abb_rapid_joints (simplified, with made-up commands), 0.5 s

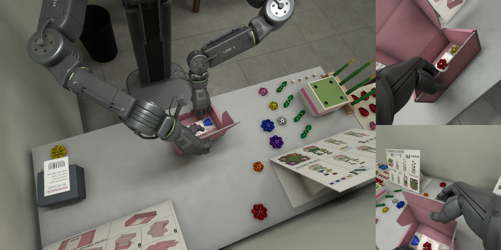R joints 77 29 -75 71 96 -48 40, 640 -23 1015, -26 67 -70, 97 20 -16, 24, tips 13 21 104, 18 58 105, 4 57 105, -11 57 102, -24 59 92. L joints 75 27 -108 109 29 -70 95, 479 30 827, 0 0 -100, -99 11 0, 9, tips 13 -29 105, 17 -51 105, 4 -50 105, -10 -49 103, -23 -52 92. Torso joints 734. Base. Camera 794 -175 1584, -32 19 -93, 34 94 7
T_ROB_R: MoveAbsJ [76.6,28.8,-75.3,70.7,96.4,-48.2,40.1], v10, fine, tool0;
T_ROB_R: g_MoveTo 24.0;
T_ROB_R: Set_thumb [13.0,20.9,103.9];
T_ROB_R: Set_index [17.8,57.6,105.1];
T_ROB_R: Set_middle [3.6,57.4,105.0];
T_ROB_R: Set_ring [-10.5,57.0,102.1];
T_ROB_R: Set_little [-23.5,59.1,92.0];
T_ROB_L: MoveAbsJ [74.5,26.9,-108.2,108.6,28.5,-70.3,94.9], v10, fine, tool0;
T_ROB_L: g_MoveTo 8.7;
T_ROB_L: Set_thumb [12.8,-28.9,104.7];
T_ROB_L: Set_index [17.4,-50.7,105.2];
T_ROB_L: Set_middle [3.6,-49.7,105.1];
T_ROB_L: Set_ring [-10.4,-49.1,102.6];
T_ROB_L: Set_little [-23.4,-51.7,91.7];
Set_torso [733.5];
Set_base [0.0,0.0,0.0];

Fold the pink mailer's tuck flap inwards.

T_ROB_R: g_MoveTo 12.8;
T_ROB_R: Set_thumb [13.1,25.9,104.0];
T_ROB_R: Set_index [17.8,50.2,105.2];
T_ROB_R: Set_middle [3.6,50.0,105.0];
T_ROB_R: Set_ring [-10.5,47.7,102.2];
T_ROB_R: Set_little [-22.7,48.7,92.0];
T_ROB_L: g_MoveTo 0.0;
T_ROB_L: Set_thumb [12.8,-39.6,101.8];
T_ROB_L: Set_index [17.5,-44.0,103.4];
T_ROB_L: Set_middle [3.6,-44.8,104.2];
T_ROB_L: Set_ring [-10.4,-42.0,102.6];
T_ROB_L: Set_little [-23.6,-44.0,91.8];
Set_base [0.1,-0.2,0.0];
